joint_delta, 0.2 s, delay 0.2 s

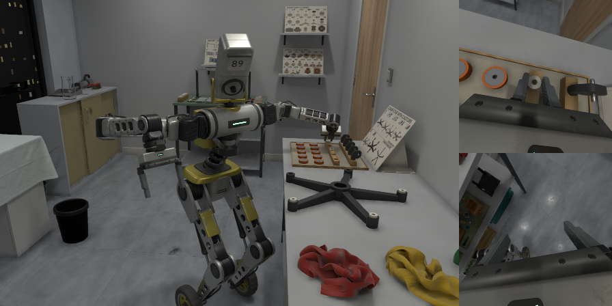R joints 81 112 -65 121 -83 80 11, 317 -470 183, 38 0 -93, 0 -100 0, 110. L joints 100 123 -109 77 -139 82 98, -8 800 55, -50 51 -70, 71 70 0, 27. Torso joints 316. Base. Camera 1245 -947 634, -75 59 -31, 62 79 0

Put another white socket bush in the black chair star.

R501499503499501504500500 L485508562516501538461474 T498 B500500500
